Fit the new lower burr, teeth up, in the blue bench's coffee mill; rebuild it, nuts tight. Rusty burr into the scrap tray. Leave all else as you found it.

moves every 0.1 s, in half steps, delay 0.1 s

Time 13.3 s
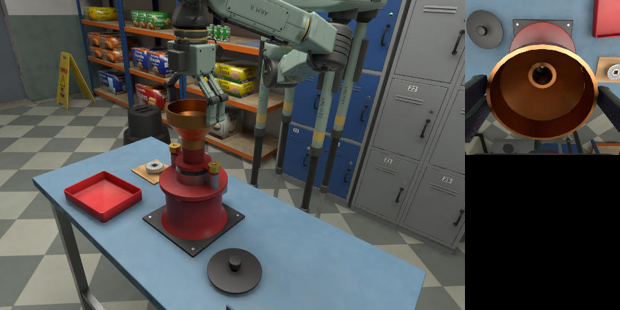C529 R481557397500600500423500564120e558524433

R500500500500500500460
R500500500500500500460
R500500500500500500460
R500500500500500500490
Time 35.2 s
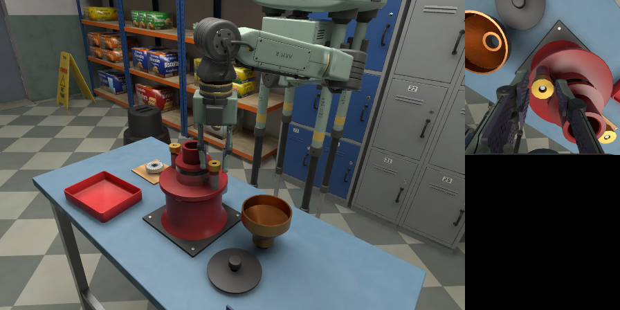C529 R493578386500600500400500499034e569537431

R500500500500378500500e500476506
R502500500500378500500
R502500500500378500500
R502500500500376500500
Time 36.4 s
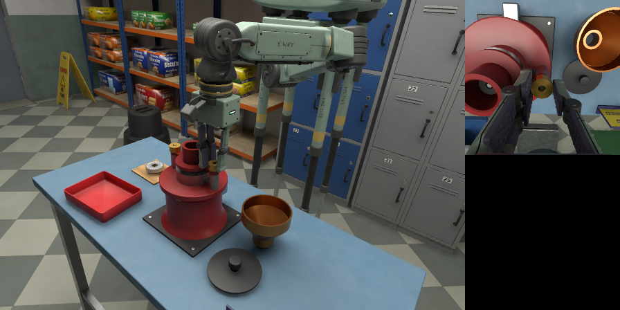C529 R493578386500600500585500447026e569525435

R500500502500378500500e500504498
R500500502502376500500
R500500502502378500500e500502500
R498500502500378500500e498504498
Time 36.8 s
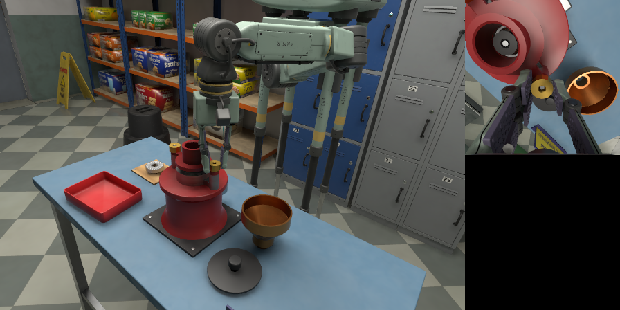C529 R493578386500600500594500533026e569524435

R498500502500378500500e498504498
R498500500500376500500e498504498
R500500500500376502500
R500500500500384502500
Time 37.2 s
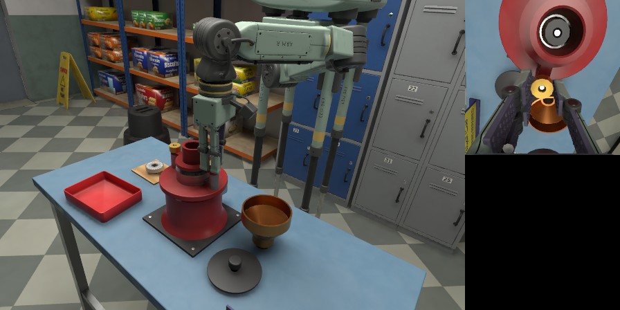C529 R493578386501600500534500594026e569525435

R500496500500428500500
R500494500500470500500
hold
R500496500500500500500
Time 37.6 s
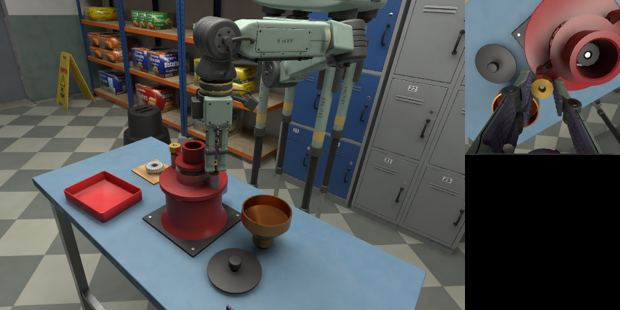C529 R493578387500600500479500598026e569522436

hold
hold
R500488500
R500474500
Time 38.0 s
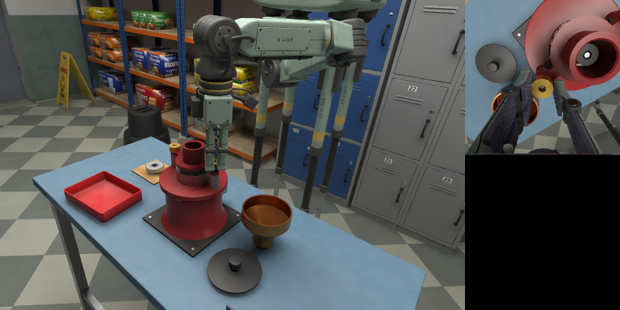C529 R493577387500600500479500598026e569522436

R500458500
R500450504500506500500
R498454526500532500500e506490506
R496468552500564500500
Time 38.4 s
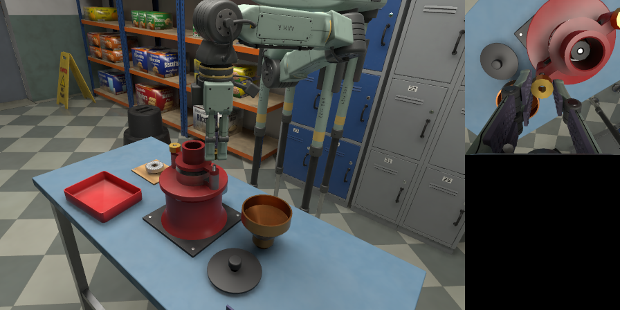C529 R493570387500600500480500598026e568518437

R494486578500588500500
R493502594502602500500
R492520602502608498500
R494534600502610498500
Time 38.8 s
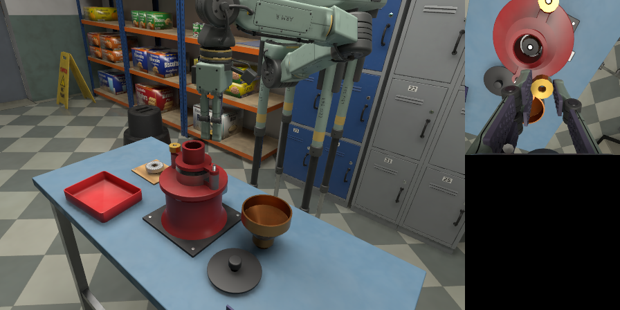C529 R492566401500600499537501593026e573519439

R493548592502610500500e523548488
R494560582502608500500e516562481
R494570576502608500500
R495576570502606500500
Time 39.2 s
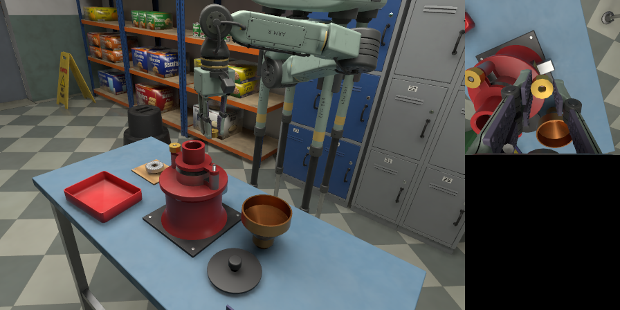C529 R491573419500600499589500546026e578528437

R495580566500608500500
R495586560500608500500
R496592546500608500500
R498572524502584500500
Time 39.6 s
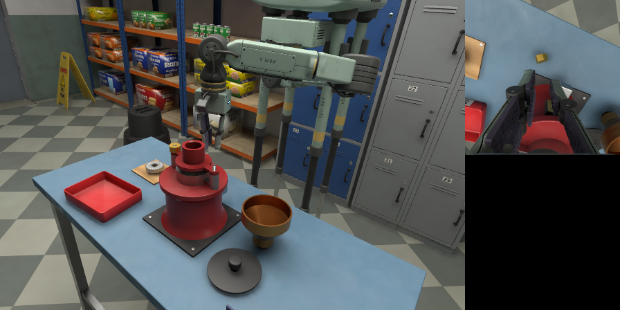C529 R489592435500600499592500460015e579541434

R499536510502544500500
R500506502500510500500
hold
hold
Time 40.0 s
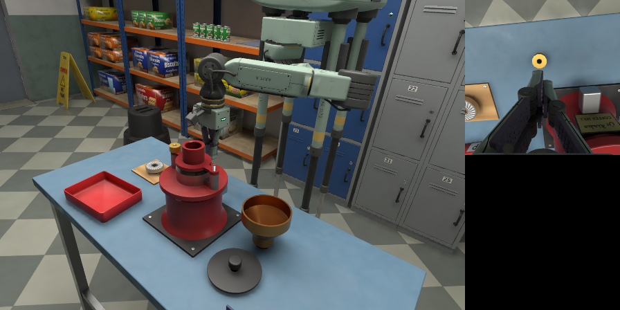C529 R489602438500600500570500429000e579548432

R495486492500532500537
R487470483500566500500
R482456477500592500500
R482452475500604500500e478474496
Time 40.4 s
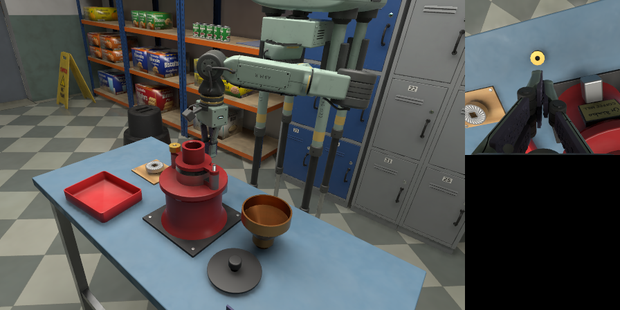C529 R488599436500600500553500415002e578548432

R480448470500610500500e478462498
R480446470500612500500e478456500
R480448472500612500500e478462500
R480450470498612500500e478460502
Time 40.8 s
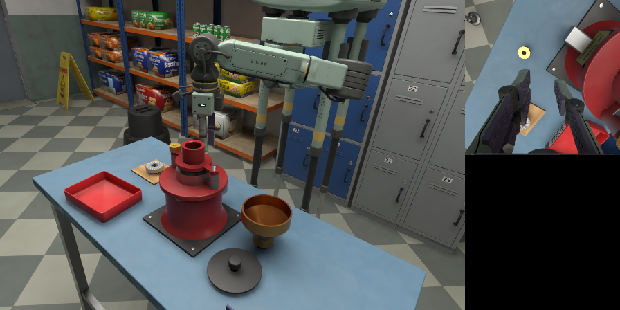C529 R484588431500600500479500402035e573541431

R478450470498614500500e476462502
R478450470500612500500e472472500
R478450470500610500500e474470502
R478450468500614500500e470478500
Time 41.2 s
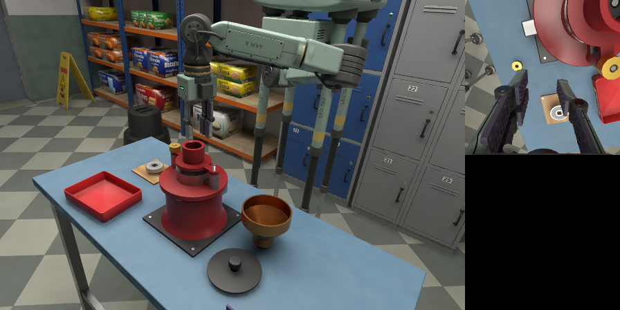C529 R480578425500600500415500447037e568534432

R477456466500612500500e468480500
R473464462500610500500e464482499
R469472455498612500500e458494495
R467484455498610500500
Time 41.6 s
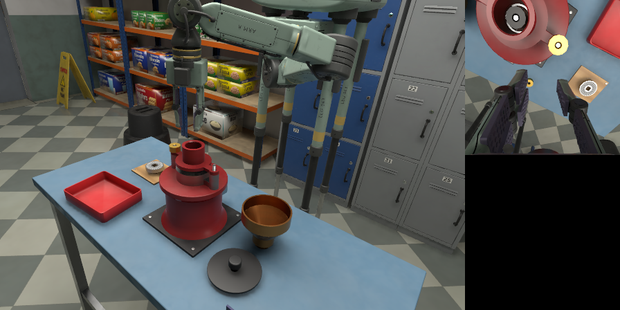C529 R475568417500600501403500526037e561529431

R471504460500606500500
R477524466500596502500
R486550479498562502500e496514496
R494568494e510506499
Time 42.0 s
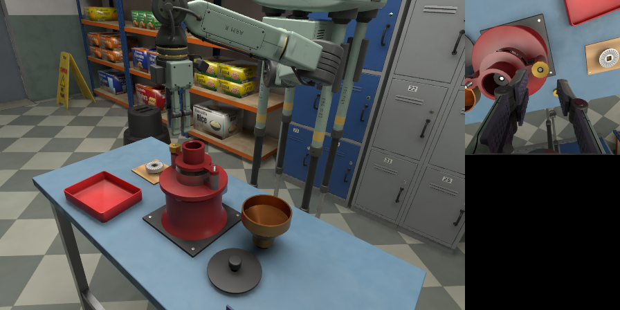C529 R469568409500600501448499585037e552534429

R502558500498504500500e514508499
R502536500500500500463
R500514500
hold
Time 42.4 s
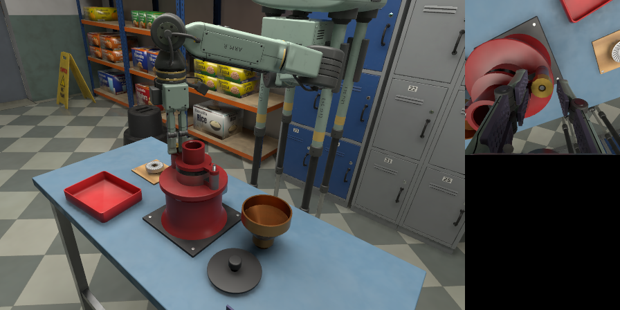C529 R468579408500600500457500590037e554536429

hold
hold
hold
hold
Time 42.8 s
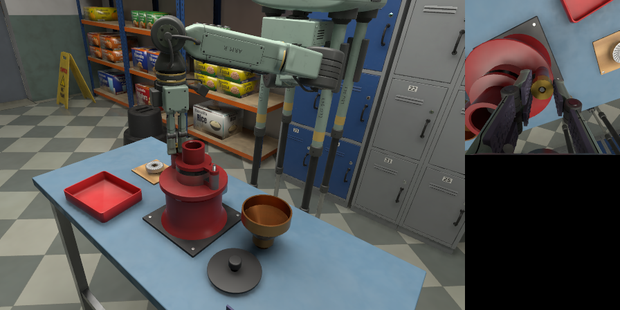C529 R468580408500600500457500590026e554536429

hold
hold
hold
R500500500500450500500
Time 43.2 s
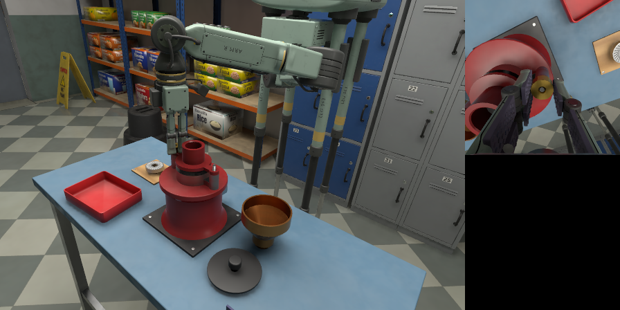C529 R468580408500600500457500590026e554536429

R500500500500402500500
R500498500500378500500
R500498500500378500500
R500498500500376500500
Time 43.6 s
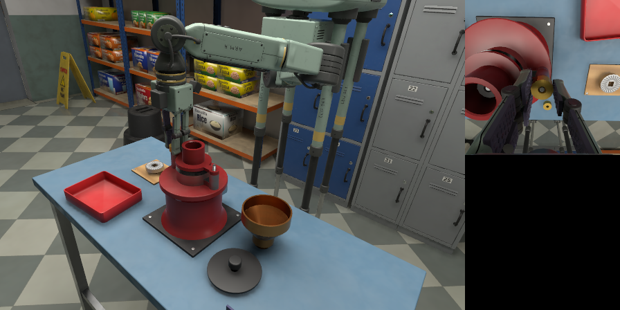C529 R468580408500600500416500554026e554533429

R500498500500378500500
R500498500500376500500
R500498502500376500500
R500498502500376500500
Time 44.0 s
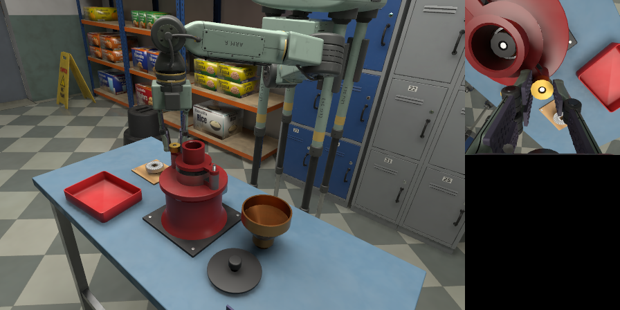C529 R468580408500600500405500469026e555528431

R500498502500378500500e500494502
R500498502500378500500
R500498502500378500500e500504498
R500498502500378500500
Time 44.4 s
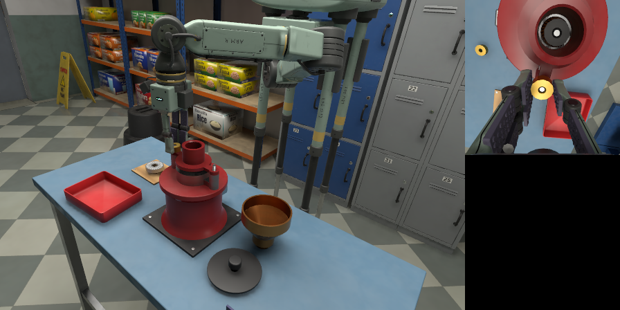C529 R468579407500600500464500407026e555525432

R500498502500376500500e500500500
R500498502500376500500e500506498
R500498502500380500500
R500498502500378500500e500502500
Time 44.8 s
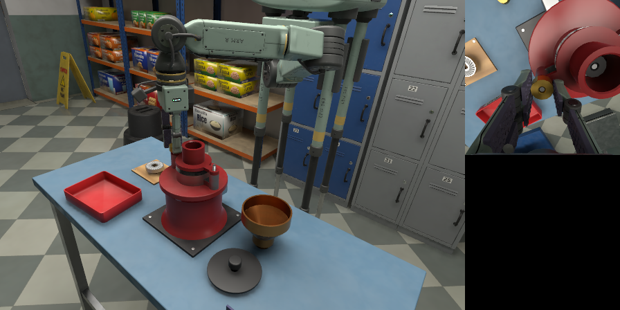C529 R468579407500600500540500408026e555526432

R500498502500376500500e500504498
R498498502500378500500
R498498502500378500500e498504498
R498498500500378500500
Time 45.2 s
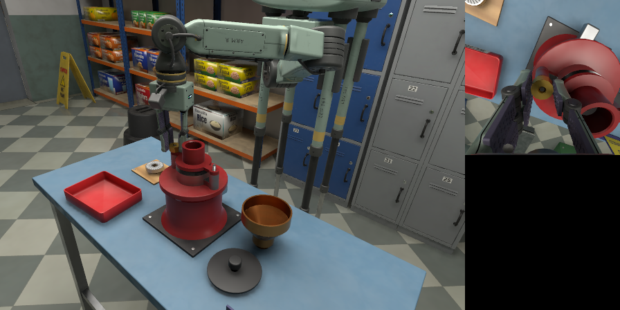C529 R468579408500600500596500473026e555525432

R500498500500378500500e502502500
R500498500500380500500e500504498
R500498500500378500500
R498498500500378500500
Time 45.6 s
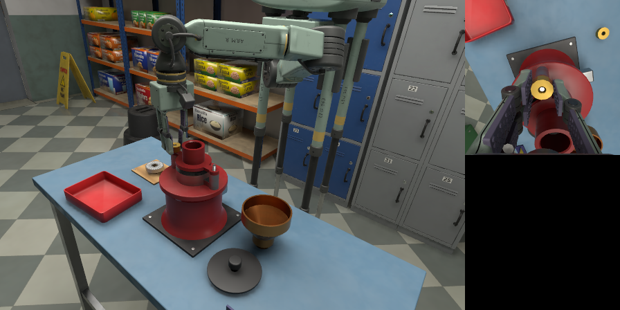C529 R468579408500600500575500566026e555526432

R500498500500392500510
R500498500500474500508
R500500500500564500500
R500502500500614500500
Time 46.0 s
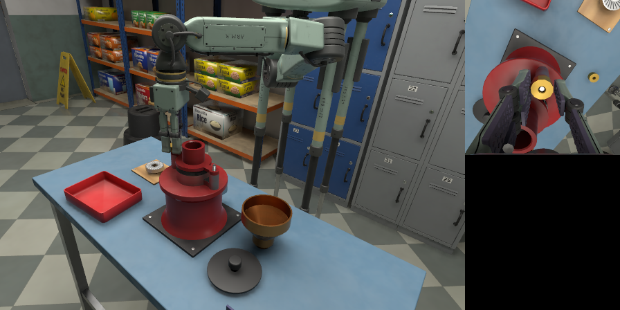C529 R468579408500600500524500597033e555521433

R500502500500624500500
R500500500500624500500e499536488
R500500500500626500500
R500500500500624500500
